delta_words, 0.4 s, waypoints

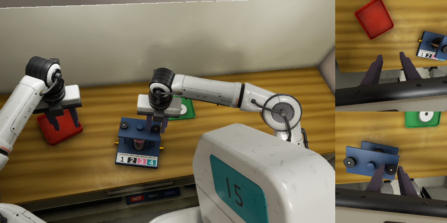R 48 819 438, 0 100 0, 100 0 -4, 36. L -239 775 413, 0 100 0, 97 0 26, 48. Camera 990, 9 85 53, 99 -11 0

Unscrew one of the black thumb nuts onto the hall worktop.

R right 0 cw 52 L right 0
